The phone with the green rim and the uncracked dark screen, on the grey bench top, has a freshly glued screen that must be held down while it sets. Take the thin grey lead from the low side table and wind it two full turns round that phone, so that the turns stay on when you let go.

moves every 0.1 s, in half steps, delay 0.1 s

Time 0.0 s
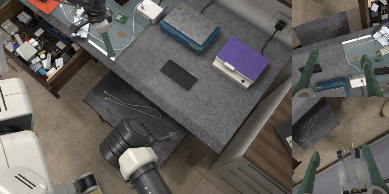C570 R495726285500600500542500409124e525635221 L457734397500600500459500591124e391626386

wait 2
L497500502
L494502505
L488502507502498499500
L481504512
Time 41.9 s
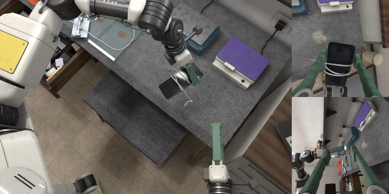C570 R555710302510519598532592479059e518747185 L539731359536592487538472412075e441656386

L498518511521546511500
L500516513518546511500
L500516513516546511500
L498518511516546511500
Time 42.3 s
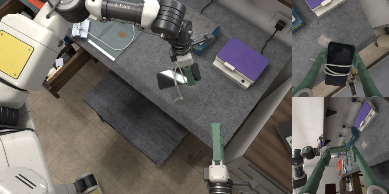C570 R555710302510519598532592479059e518747185 L539735362525596490508488401075e448652379

L498518511516548511500
L498516511514548512500
L500518513511548514500
L500520513511548514500
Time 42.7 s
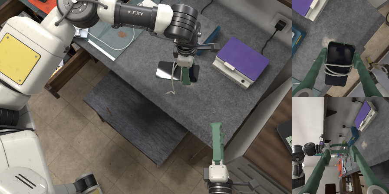C570 R555710302510519598532592479059e518747185 L539739365514599494473498404075e456650372

L498532511511546514500
L498554511510544513500
L499578508507534510500
L500596507504518505500
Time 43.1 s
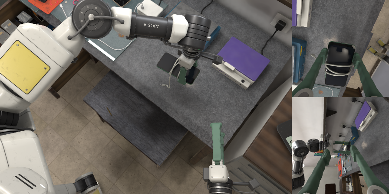C570 R555710302510519598532592479059e518747185 L539746367502600498442500418075e466652362

L504598512
L509588526
L514572532
L515562529
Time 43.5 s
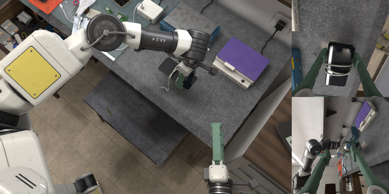C570 R555710302510519598532592479059e518747185 L540767370500600499436499424075e471664360

L511550522
L505538516
L504530509
L502526506
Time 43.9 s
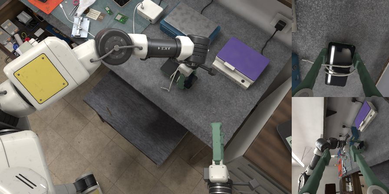C570 R556710302510519598532592479059e518747185 L542778375500600499436499423075e475674356

L501518502
hold
hold
L500502500500500500500
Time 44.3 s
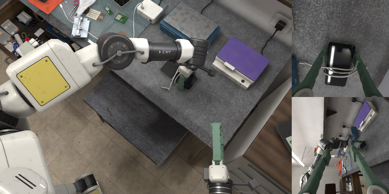C570 R555710302510519598532592479059e518747185 L543782376500600500436500423075e476678355

hold
hold
L500502500500500500517
hold
